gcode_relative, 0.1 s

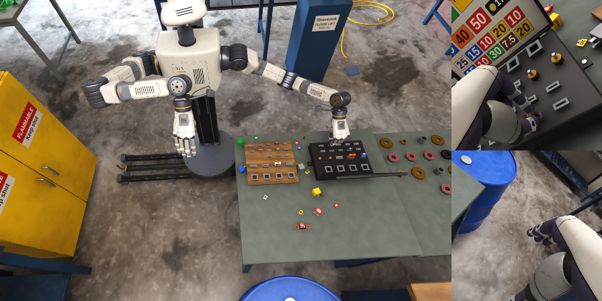R 521 19 1220, 0 0 -100, 100 0 0, 96, tips 15 -12 123, 21 106 124, 4 106 125, -13 107 122, -28 104 102. L 406 671 951, 7 0 -100, -100 -4 -7, 0, tips 15 -38 123, 17 -55 126, 6 -45 63, -10 -43 56, -22 -42 51. Base. Camera 1036 154 2019, -50 -1 -86, 5 100 -4

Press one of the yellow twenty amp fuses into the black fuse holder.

T2 G91 G1 X0.0 Y0.0 Z-0.7 A0.0 B0.0 C0.0 S3.1
T2 M100 (thumb) 0.9 2.6 0.1
T2 M100 (index) 0.0 -2.7 0.2
